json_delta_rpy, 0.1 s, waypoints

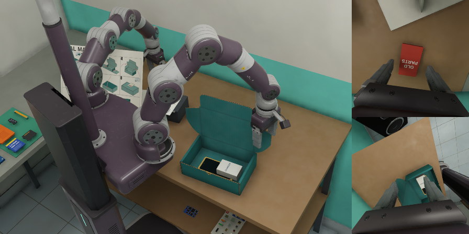R 376 -386 240, -1 1 -100, -100 -1 1, 68. L 524 400 47, 0 -1 -100, 1 100 -1, 84. Base. Camera -431 -997 1311, 43 59 -69, 74 -67 -11

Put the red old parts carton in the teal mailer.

{"right": {"position": {"x": -0.6, "y": -0.7, "z": -0.1}, "rotation": {"roll": -0.2, "pitch": 0.2, "yaw": 0.0}}, "left": {"position": {"x": -0.5, "y": -0.5, "z": -1.9}, "rotation": {"roll": 0.6, "pitch": 0.1, "yaw": 0.0}}, "base": {"forward": 0.2, "left": 0.3, "turn_left": 0.0}}
